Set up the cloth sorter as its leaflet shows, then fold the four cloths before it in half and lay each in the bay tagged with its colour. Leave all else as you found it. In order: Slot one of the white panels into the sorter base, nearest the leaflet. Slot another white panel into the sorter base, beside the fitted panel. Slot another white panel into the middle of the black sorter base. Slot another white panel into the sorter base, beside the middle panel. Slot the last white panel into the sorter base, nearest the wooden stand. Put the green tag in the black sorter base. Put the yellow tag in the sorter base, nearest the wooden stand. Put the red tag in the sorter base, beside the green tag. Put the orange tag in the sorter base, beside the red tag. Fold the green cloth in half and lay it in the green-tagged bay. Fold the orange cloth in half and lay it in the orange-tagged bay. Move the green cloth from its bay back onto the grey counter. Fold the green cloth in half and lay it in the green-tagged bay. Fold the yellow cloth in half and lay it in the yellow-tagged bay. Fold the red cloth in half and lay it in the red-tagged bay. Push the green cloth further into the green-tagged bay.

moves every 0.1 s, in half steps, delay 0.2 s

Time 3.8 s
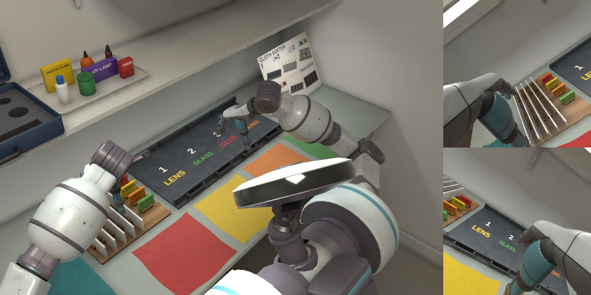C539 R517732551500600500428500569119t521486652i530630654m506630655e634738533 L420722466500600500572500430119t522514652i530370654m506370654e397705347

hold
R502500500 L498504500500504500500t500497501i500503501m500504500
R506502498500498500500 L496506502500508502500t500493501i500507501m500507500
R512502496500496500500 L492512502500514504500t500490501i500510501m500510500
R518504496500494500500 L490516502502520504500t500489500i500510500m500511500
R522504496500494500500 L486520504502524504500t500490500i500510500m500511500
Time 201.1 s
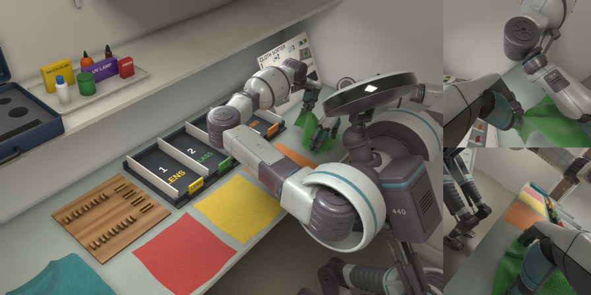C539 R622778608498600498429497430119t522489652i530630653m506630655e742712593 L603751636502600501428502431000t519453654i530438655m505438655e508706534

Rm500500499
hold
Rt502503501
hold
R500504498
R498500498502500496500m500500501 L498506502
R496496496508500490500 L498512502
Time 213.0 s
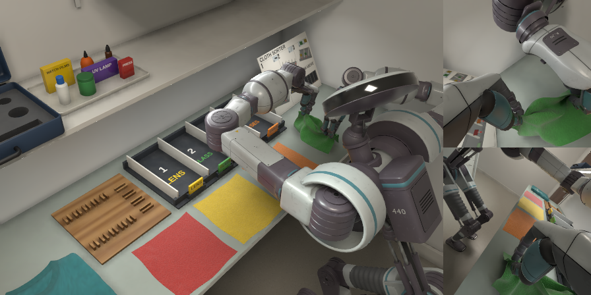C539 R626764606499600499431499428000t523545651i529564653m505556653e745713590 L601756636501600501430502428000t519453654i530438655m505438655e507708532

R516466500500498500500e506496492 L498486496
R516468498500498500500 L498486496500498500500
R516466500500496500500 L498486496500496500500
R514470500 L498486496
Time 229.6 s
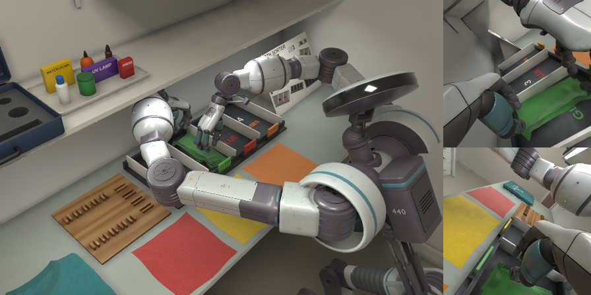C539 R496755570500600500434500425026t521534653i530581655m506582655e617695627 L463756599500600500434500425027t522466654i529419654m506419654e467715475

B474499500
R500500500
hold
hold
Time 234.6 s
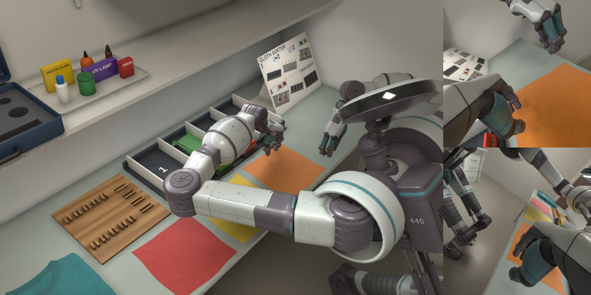C539 R619764577500600500434500425026t521534653i530581655m506582655e745706592 L559771585501600501434501425027t522466654i529419654m506419654e478723472

Re498508502
Re498512502
Re498512498
hold
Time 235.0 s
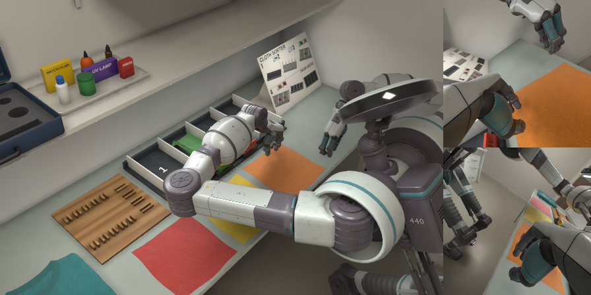C539 R620764577500600500434500425026t521534653i530581655m506582655e745708592 L559771585500600501434501425027t522466654i529419654m506419654e478723472

Re498512500 Le500498500
hold
Re500514498
hold
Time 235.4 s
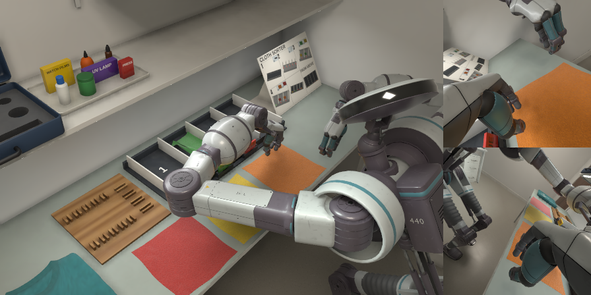C539 R619764577500600500434500425026t521534653i530581655m506582655e745710592 L559771585500600501434501425027t522466654i529419654m506419654e478723472

Re500514498
L500500500
R500500502e496514500
Re496516500
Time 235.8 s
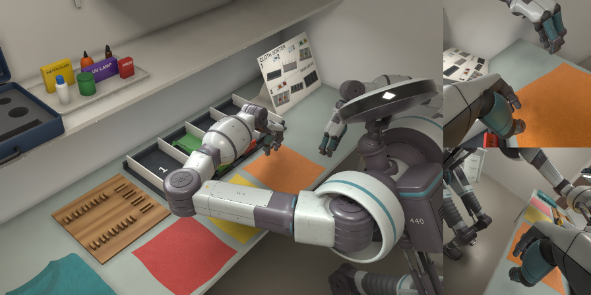C539 R619764577500600500434500425026t521534653i530581655m506582655e745712592 L559771585500600501434501425027t522466654i529419654m506419654e478723472

Re498524498
hold
Re500518498
Re498526498
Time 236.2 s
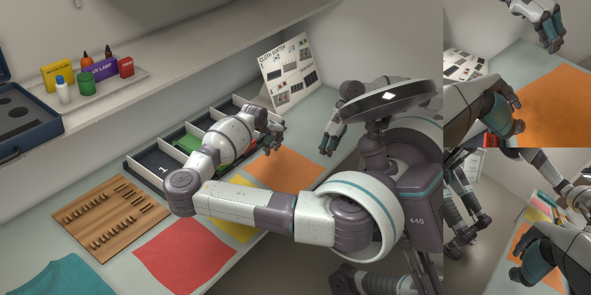C539 R619764577500600500434500425026t521534653i530581655m506582655e744716591 L559771585500600501434501425027t522466654i529419654m506419654e478723472

Re496532498
Re496530498
R502500500e494536496
Re494536496
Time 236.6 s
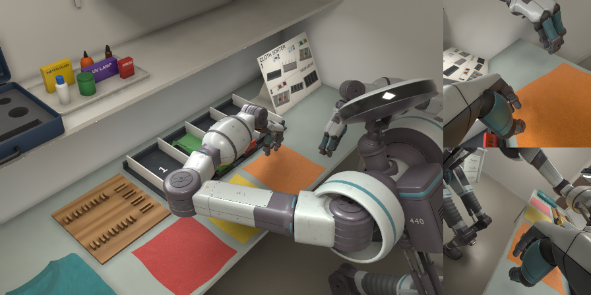C539 R619764577500600500434500425026t521534653i530581655m506582655e744721591 L559772585500600501434501425027t522466654i529419654m506419654e478723472

Re492540496
Re488548496
Re488554494
Re486552494
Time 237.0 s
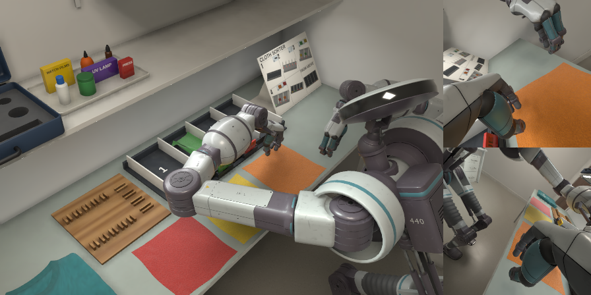C539 R620764577500600500434499425026t521534653i530581655m506582655e743729590 L559771585500600501434501425027t522466654i529419654m506419654e478723472

Re488532498
hold
hold
hold
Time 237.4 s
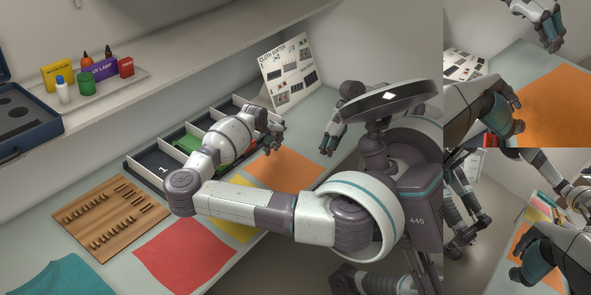C539 R619764577500600500434499425026t521534653i530581655m506582655e740739589 L559772585500600501434501425027t522466654i529419654m506419654e478723472

R492502492
R480504484
R468508476e486460528
R462510470e478462532
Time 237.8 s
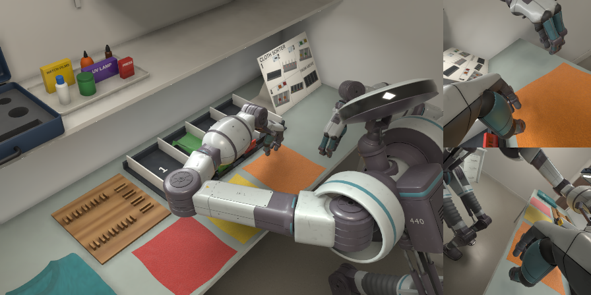C539 R618764576500600500434500425026t521534653i530581655m506582655e740738590 L559771585500600501434501425027t522466654i529419654m506419654e478723472

R462510466e468502526
R460508466e456552520
R460510466e448572516
R454512464e440572518
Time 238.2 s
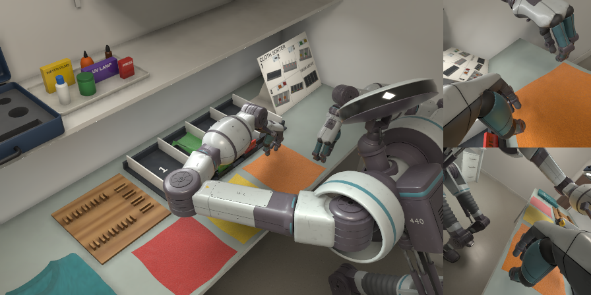C539 R611766569500600500434500425026t521534653i530581655m506582655e735732596 L558771585500600501434501425027t522466654i529419654m506419654e478723472

R444514456e426578520
R438514448e412580519
R436514446e408580515
R442514450
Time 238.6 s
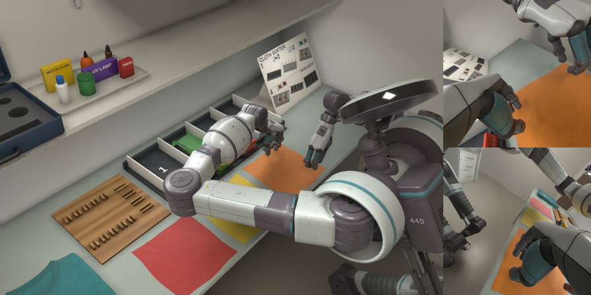C539 R601769560500600500434500425026t521534653i530581655m506582655e722748599 L559771585500600501434501425027t522466654i529419654m506419654e478723472

R448512458498500502500
R460510466
R472508474
R484504484
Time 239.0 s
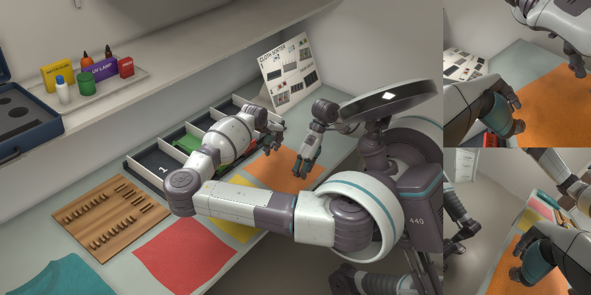C539 R589772550500600499434499425026t521534653i530581655m506582655e703763602 L558772585500600501434501425027t522466654i529419654m506419654e478723472

hold
R498500500
hold
Lt500501499i500501500m500502500
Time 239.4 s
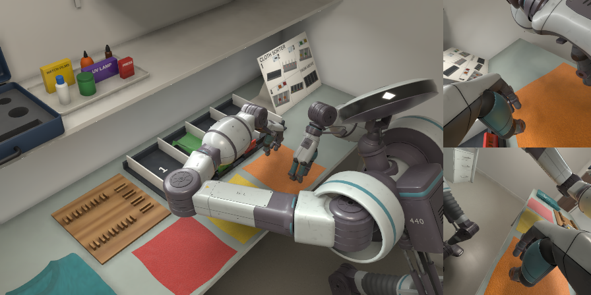C539 R586772547500600499434499425026t521534653i530581655m506582655e696767602 L559771585500600501434501425027t522466654i529419654m506419654e478723472

Lt498516500i501506500m500507501
Lt497521500
Lt496522500i501506500m500507501
Lt497515499i500506500m500508499
Li500506500m500506499
